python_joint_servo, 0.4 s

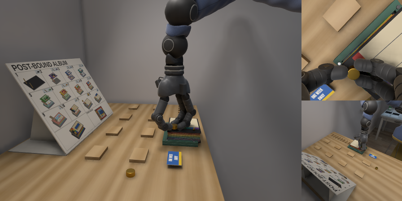R joints 123 44 -125 130 -67 11 -70, 586 -227 47, 0 1 -100, -47 -88 0, 10, tips 0 -17 158, 15 13 159, -15 17 160. Torso joints 594. Base. Camera 347 365 295, 46 -85 -23, -88 -48 -1
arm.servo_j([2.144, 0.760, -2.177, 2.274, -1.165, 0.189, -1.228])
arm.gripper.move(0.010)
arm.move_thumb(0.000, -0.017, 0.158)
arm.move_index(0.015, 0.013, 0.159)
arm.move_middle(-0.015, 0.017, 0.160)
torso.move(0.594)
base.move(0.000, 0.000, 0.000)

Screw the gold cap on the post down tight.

arm.servo_j([2.130, 0.768, -2.155, 2.271, -1.185, 0.190, -0.448])
arm.gripper.move(0.000)
arm.move_thumb(0.000, -0.013, 0.156)
arm.move_index(0.015, 0.010, 0.158)
arm.move_middle(-0.015, 0.011, 0.158)
torso.move(0.593)
